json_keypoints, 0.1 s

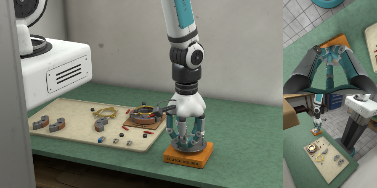R 485 -163 68, 0 0 -100, 97 25 0, 7, tips 0 -10 146, 11 -3 146, 7 10 146, -7 10 146, -10 -3 146. Base. Camera -559 -677 667, 79 49 -37, 52 -85 -2
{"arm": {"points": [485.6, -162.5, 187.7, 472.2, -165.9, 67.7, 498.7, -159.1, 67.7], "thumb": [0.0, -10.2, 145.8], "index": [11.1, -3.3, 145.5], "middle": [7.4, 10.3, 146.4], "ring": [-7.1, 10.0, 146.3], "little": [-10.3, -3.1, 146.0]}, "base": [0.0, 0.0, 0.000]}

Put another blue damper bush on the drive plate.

{"arm": {"points": [486.5, -162.6, 182.2, 476.7, -164.9, 62.2, 496.0, -160.0, 62.2], "thumb": [0.0, -5.9, 143.8], "index": [4.7, -1.2, 141.9], "middle": [3.9, 4.1, 143.0], "ring": [-4.0, 5.7, 143.8], "little": [-4.1, -0.8, 142.7]}}
